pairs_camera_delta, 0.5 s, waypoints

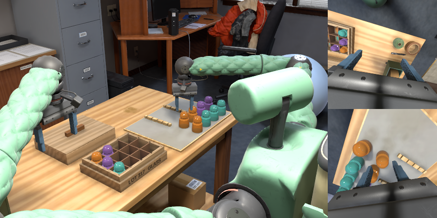R 97 -5 1792, 1 90 44, -99 7 -11, 56. L -311 86 1115, 2 90 43, -58 36 -73, 110. Base. Camera 883, -2 -90 -43

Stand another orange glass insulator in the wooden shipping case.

R: position x=+0 y=+25 z=+13 rotation rx=-0.1 ry=+0.0 rz=-0.1 grip=-40 | L: position x=+0 y=+0 z=+0 | base forward=+0 left=+0 turn_left=+0.0
